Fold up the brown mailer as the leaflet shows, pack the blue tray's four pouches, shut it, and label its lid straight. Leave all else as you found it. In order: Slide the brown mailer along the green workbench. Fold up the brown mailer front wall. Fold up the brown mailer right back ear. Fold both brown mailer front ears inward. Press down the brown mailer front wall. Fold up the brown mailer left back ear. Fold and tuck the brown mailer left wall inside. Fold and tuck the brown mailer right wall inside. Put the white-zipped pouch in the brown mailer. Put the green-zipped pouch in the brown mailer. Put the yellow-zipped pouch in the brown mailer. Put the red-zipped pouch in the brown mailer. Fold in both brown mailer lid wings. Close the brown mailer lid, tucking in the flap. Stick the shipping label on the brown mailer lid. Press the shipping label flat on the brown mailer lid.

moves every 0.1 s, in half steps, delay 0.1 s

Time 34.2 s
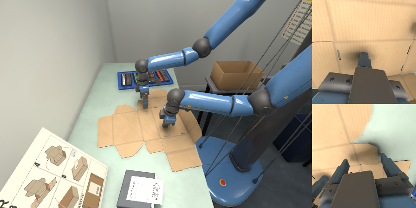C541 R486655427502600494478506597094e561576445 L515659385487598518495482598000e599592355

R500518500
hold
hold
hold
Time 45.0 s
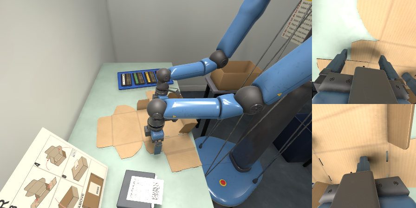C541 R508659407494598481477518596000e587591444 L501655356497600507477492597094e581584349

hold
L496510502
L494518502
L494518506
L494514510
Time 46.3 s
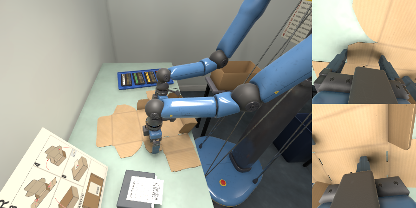C541 R508659407494598481477517596000e587591444 L499658358497600506477494597094e578582351

L500476514
L498476516
L498478516
L498482516
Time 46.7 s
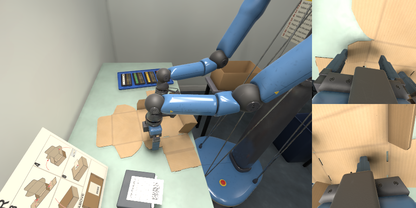C541 R508659407494598481477517596000e587591444 L499652359497600506477494597094e579583351

hold
L500500504
L506506492
L510512482
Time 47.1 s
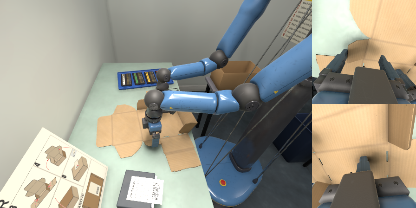C541 R508659407494598481477517596000e587591444 L498649361497600506478493597094e579583352

L508522478
L504532482
L502534490
L498530496
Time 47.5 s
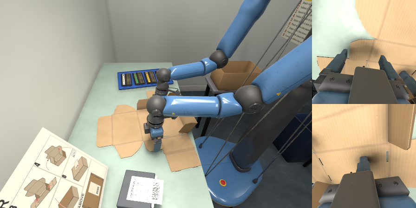C541 R508659407494598481477517596000e587591444 L500654357497600507477493597094e581584350

L498518500
L500506500
hold
hold
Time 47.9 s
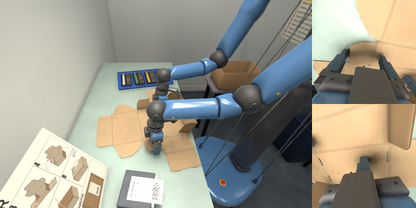C541 R508659407494598481477517596000e587591444 L500658357497600507477492597094e580583350

R502514500 L494500508
R502516500 L492498514
L494490516500502500500
L494480514
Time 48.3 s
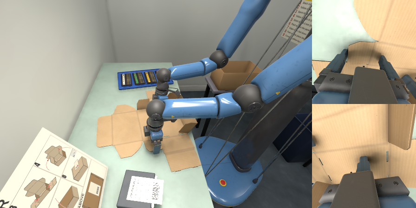C541 R508659407494598481477517596000e586591444 L500658358497600507477492597094e579583350

L494472516
L492466520502500502500
L491464530504500506500
L489464540506500508500
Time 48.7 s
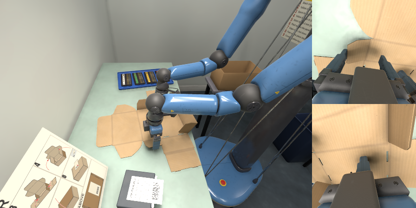C541 R508659407494598481477517596000e586591444 L499652361497600507478493597094e580583351

L487472552510500508500
L485480560514500508500
L483488564520498508500
L483498564524500506500
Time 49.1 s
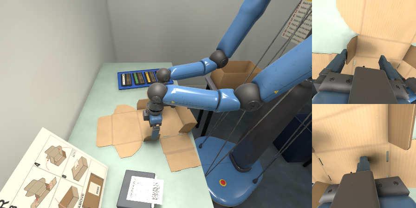C541 R508659407494598481477517596000e586591444 L497645371490599513478485597094e582584354

L483514560524502502500
L485528554524502498500
L487534540522502496500
L492530524518502496500
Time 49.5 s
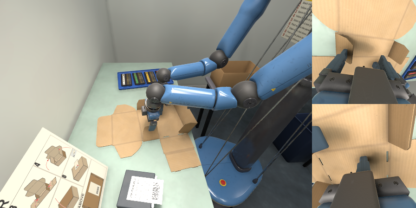C541 R508659407494598481477518596000e586591444 L494647385488595530479468593094e579582355

L494518510
hold
L498502500
L498500498500500500496
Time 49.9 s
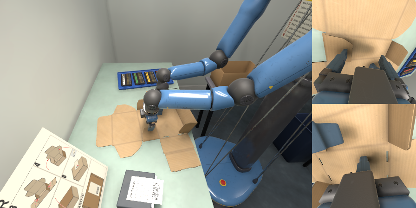C541 R508659407494598481477518596000e586591444 L493651388490592537480461590094e576580355

L498496482494500498500
L499488460486500496500
L499482442478500496500
L499482432472500494496
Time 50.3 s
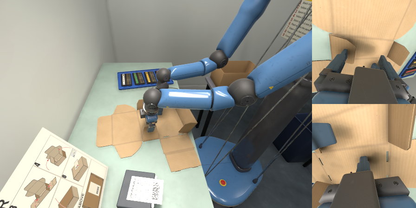C541 R508659407494598481477518596000e586591444 L493649384491594533479466592090e576580355

L497490432470500492500
L493498436470500492496
L495504442474500494500
L495504452478500496496
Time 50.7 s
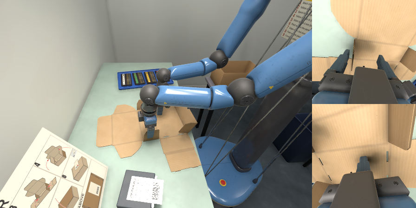C541 R508659407494598481477518596000e586591444 L493647369497599511478488597082e574579354

L496504474
L496502492496500498496
hold
L498502502500500500496
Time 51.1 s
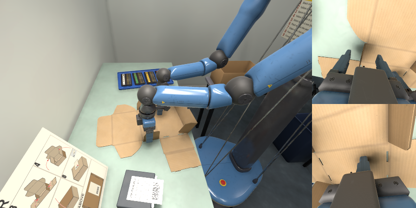C541 R508659407494598481477518596000e586591444 L493647362499600501478498597074e572577354

hold
L498502500500500500496
hold
L498500500500500500496
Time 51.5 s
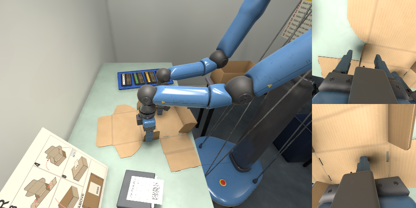C541 R508659407494598481477518596000e586591444 L493647362499600501478498597066e572577354

hold
L498502500500500500496
hold
L496502500500500500496
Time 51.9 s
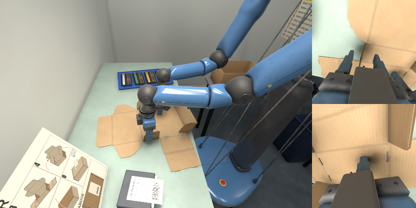C541 R508659407494598481477518596000e586591444 L493647362498600501478498597058e572577354

hold
L498502500500500498496
hold
L498502500500500500496
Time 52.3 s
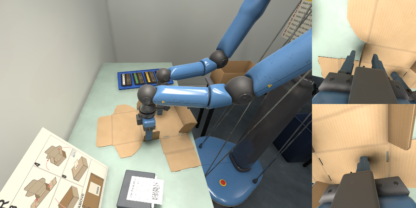C541 R508659407494598481477518596000e586591444 L493647362499600501478499597050e572577354

hold
L498502498500500500496
hold
L498502500500500500496
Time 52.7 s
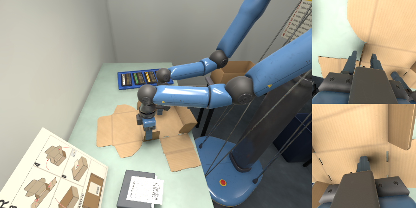C541 R508659407494598481477518596000e586591444 L493647362498600501478499597042e572577354

hold
L496502500500500500496
hold
L498500500500500498496
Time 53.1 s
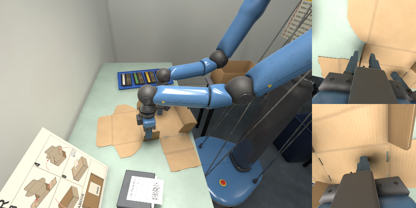C541 R508659407494598481477518596000e586591444 L493647362498600501478499597034e572577354

hold
L498502500500500500496
hold
L498502500500500500496
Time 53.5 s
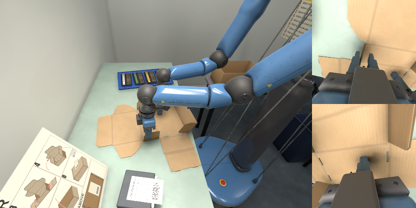C541 R508659407494598481477518596000e586591444 L493647362499600501478499597026e572577354

hold
L498502500500500500496
hold
L498502500500500500496
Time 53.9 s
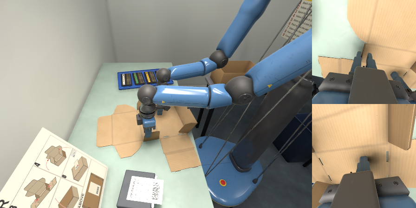C541 R508659407494598481477518596000e586591444 L493647362498600501478499597018e572577354

hold
L496502500500500498496
hold
L498502498500500500497
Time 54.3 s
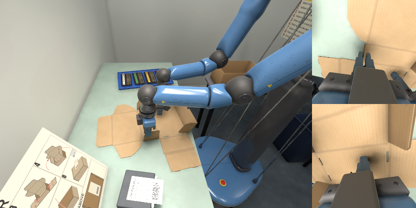C541 R508659407494598481477518596000e586591444 L493647362499600501478499597010e572577354

hold
L498500500500500500497
hold
hold
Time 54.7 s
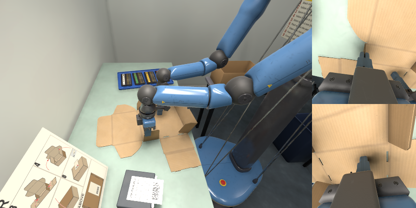C541 R508659407494598481477518596000e586591444 L493647362499600501478499597002e572577354

hold
hold
L496500500500500500506
hold
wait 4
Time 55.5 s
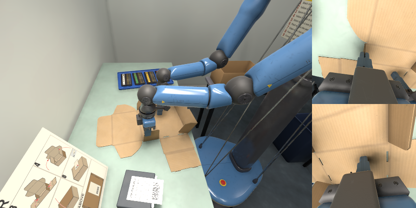C541 R508659407494598481477518596000e586591444 L493647362499600501478499598002e572577354

hold
L508490502500500504500
L520478504500500506500
L534474509498500508500
L544474511498498508500
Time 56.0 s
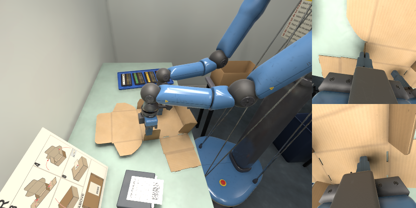C541 R508659407494598481477518596000e586591444 L495645363495600501478498598003e577581354

L552480515498498510500
L556488517498498510500
L558500521496494510500
L556512523494488508500
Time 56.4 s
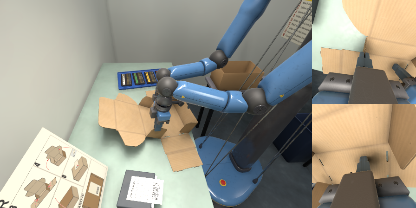C541 R508659407495598481477518596000e586591444 L505640365485599497476499597003e592590354

L554524523496484506500
R500516500 L548534521498484506506
L536538517502484508500
R500514500 L526538514506486510500
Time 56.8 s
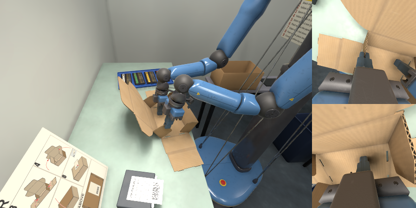C541 R509659407494598480477518596000e586591444 L516642369477597491466501594003e606594354

R504502504502498502500 L520536510508488508500
R510482508502496504510 L516532506508490506500
R518454512502492506508 L510524502506494502506
R520428514504486510511
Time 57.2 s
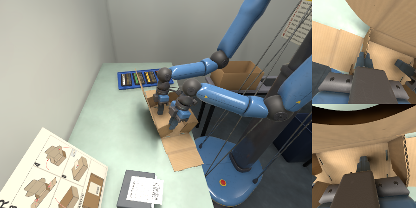C541 R510658408493598481475517595000e589592445 L521647372471595492458495591005e614596353

R524420518506482510500
R524420520506476512524
R522432524510456514500
R518448528516436514540
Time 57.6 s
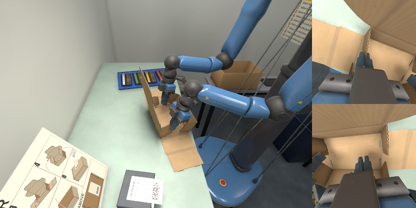C541 R515641412487598483461511591006e597595448 L522648372471595493457494590005e615597353

R511462532520426514540
R509474532520422514540
R507484532522420514540
R507490532524418514540
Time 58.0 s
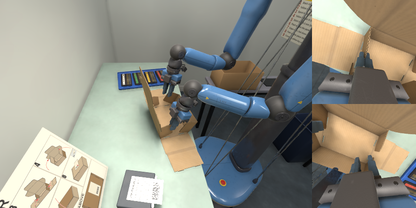C541 R518631419483598488419493558031e601596450 L522648372471595493457494590005e615597353

R511500534524418512540
R511510534522424510534
R508514528518440508500
R504510518514460506500
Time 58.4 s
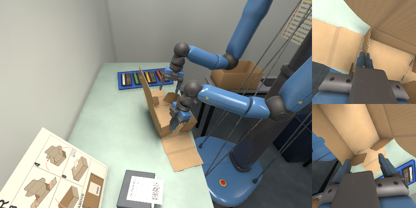C541 R521631428479597494403478493094e607597452 L522648372471595493457494590005e615597353

R502506510508480502500
R498502502502494500500
hold
hold
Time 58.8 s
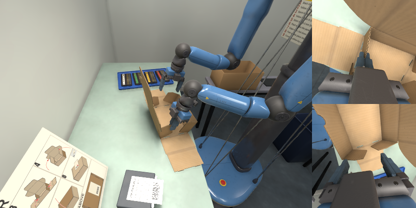C541 R521632429478597495405477479094e608597453 L522648372471595493457494590005e615597353

R494508500500498500500 L500510498500500500490
R490514500500494500500
R486516500500492500500
R484518498500494500500
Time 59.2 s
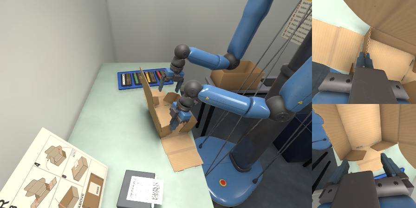C541 R520634429478597495406477477094e608597452 L522648372470595492457494590005e615597352

R480516496502496494500
R478512494502498488500
R474510492502498486500 L498506502
R474514492504500486500
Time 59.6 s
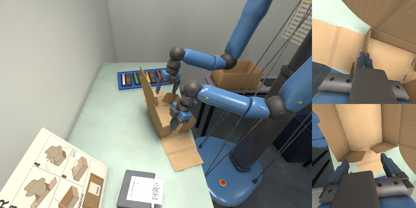C541 R516637429482598495405482473094e602596451 L522649372471595491457495590004e615597353

R474516494504500486500
R478518494504500486496
R484520496504500486500
R492522498504500488478 L498506500504500500510
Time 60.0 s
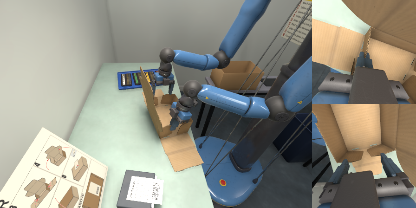C541 R511639427494600498404494472094e590593448 L522649372471595491457495590004e615596353

R498518500502500492500
hold
hold
hold
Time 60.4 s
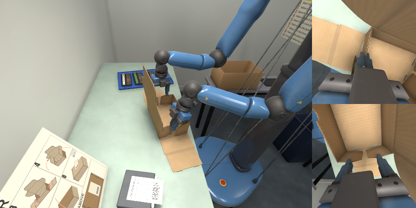C541 R509640427500600500404500472072e586591447 L522649372471595492457495590004e615596353

hold
L500498502
L500484502
L500468500
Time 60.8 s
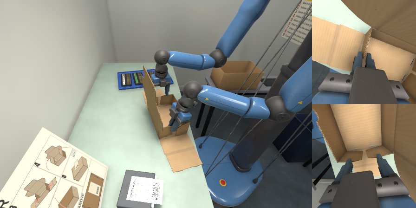C541 R509640427500600500404500472072e586591447 L522649372471595493457494590014e615597352

L500454492502500500500
L504446480506502502496
L515452454516508506500
L521464428526512508493
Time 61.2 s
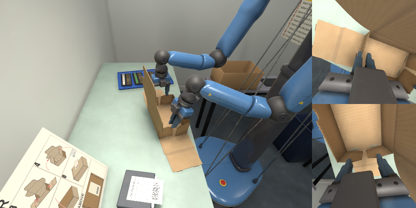C541 R509640427500600500404500472071e586591447 L522639370470595495458491590014e616597352

R504512504494500498500 L527470410530514510500
R502514508488500496500 L530472404534514513495
R502514514486500494500 L530482404536512513500
R502516516484500494500 L528492404536508513500
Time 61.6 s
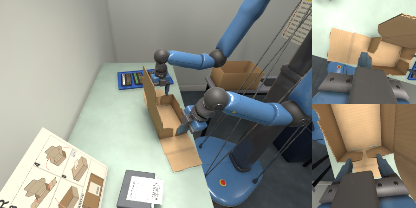C541 R509640427501600495404499472071e585591448 L529632351463591521469467589000e627598348

R500516516482500494500 L526508406536504515500
R500516514482500494500 L523524410536502515500
R502514512484500494500 L521536418536500513500
R502514510486500494500 L513544428532498511500
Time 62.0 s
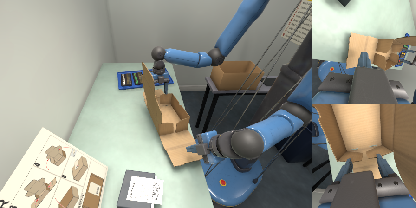C541 R508641430505598481404499472071e584591451 L535633330455576547478440577000e627598347

L499556454522498508500
L486562480512500504500
L484554496506500500500
L486540500
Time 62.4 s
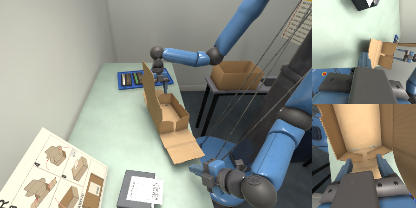C541 R508641431507597475404499472072e583590452 L535645319450563560483425564000e621597340

L492522500
L498506500500500500500
hold
L498500500
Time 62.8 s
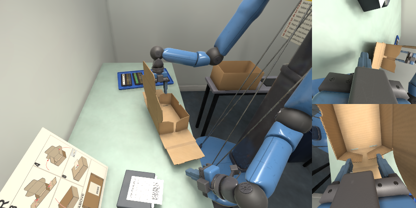C541 R508641431507597475404499472072e583590452 L534650319450562560483424563000e619597338

L496502502
L492510508
L486516514
L486512526
